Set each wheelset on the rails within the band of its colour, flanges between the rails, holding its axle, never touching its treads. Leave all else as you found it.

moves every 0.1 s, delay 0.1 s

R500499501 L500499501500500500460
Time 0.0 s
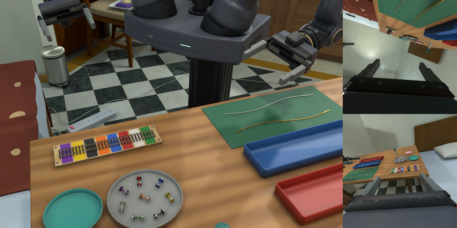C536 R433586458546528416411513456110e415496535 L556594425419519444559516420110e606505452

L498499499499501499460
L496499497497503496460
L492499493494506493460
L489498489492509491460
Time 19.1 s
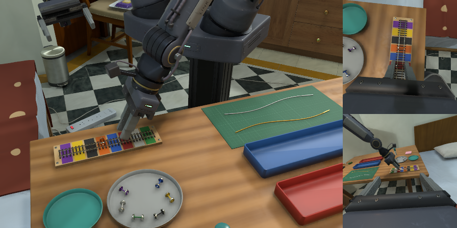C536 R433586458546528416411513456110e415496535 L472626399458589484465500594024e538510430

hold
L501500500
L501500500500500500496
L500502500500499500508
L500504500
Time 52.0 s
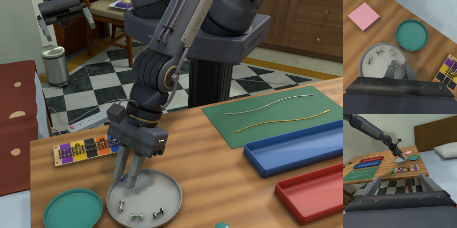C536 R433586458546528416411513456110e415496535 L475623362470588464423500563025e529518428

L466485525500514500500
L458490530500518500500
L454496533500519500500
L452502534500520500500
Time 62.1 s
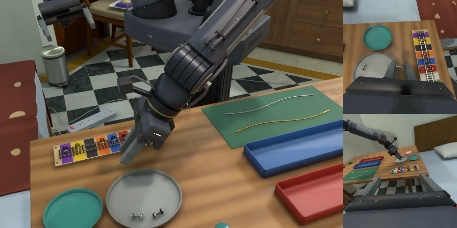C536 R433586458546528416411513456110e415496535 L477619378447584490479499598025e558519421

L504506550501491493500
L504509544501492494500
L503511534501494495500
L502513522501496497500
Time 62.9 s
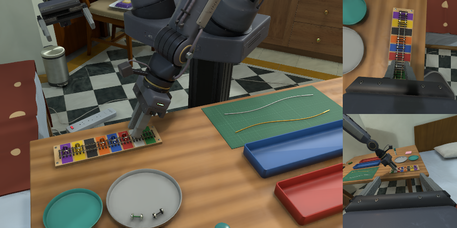C536 R433586458546528416411513456110e415496535 L478626402458590485465500594025e541508430

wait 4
L501500500
hold
hold
hold
L500501500
L499503500
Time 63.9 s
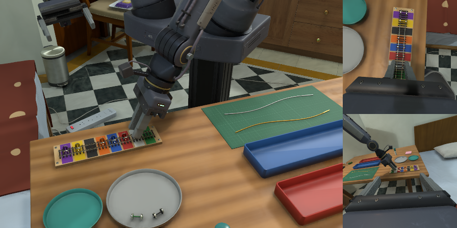C536 R433586458546528416411513456110e415496535 L478627401458590485465500594025e541508430

L499503500
L500503501
hold
L501501500
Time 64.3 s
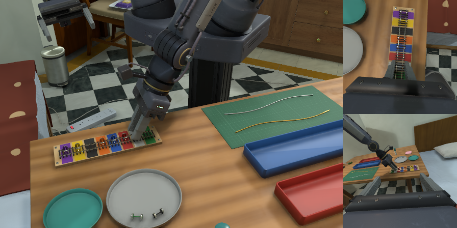C536 R433586458546528416411513456110e415496535 L478628401458590485465500594025e541509429

hold
L501500500
hold
hold
L501500500
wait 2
L501501501500499500510
L501501501500499500506
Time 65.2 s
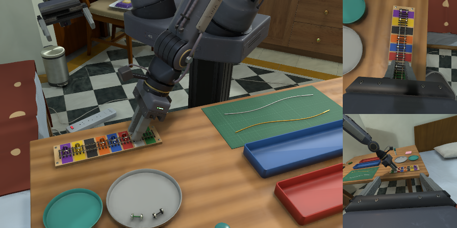C536 R433586458546528416411513456110e415496535 L478628401458590485465500594025e541510429

L501501501500500500500
hold
hold
hold
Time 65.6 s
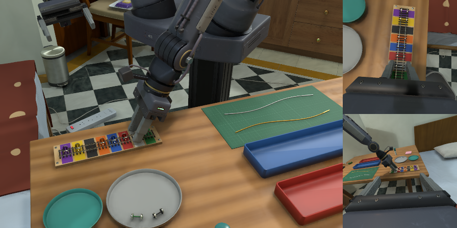C536 R433586458546528416411513456110e415496535 L478629401458590485465500594031e541510429

hold
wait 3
L500492501
L500486500
L501480498500497500500
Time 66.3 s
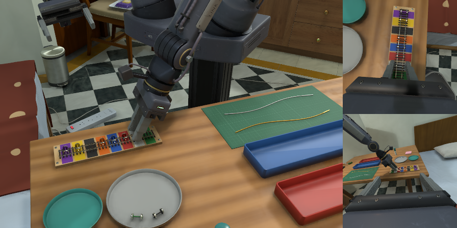C536 R433586458546528416411513456110e415496535 L478626401458589484465500594031e541508430

L503480494500494500500
L504483489499489500500
L505488484499486500500
L506494482500483500500
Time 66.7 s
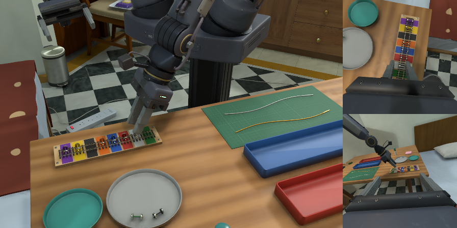C536 R433586458546528416411513456110e415496535 L479620397461589478452500588031e539502435

L507498479500481500500
L507499479499480500500
L507499479499480501500
L507499480499480500500
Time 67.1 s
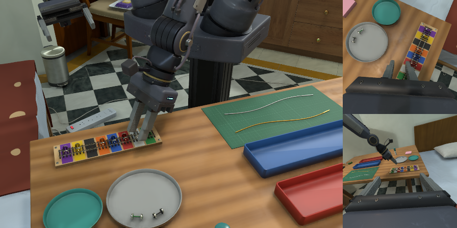C536 R433586458546528416411513456110e415496535 L482619388468589468430500571031e531502439

L507499479500480500500
L507499479500480500500
L508499478499479500500
L508499479499479500500
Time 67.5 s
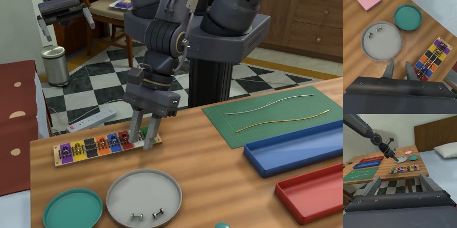C536 R433586458546528416411513456110e415496535 L485619379479589460412500548031e521503443

L507499480499480500500
L508499479499480500500
L508500479499480500500
L508500479500480500500
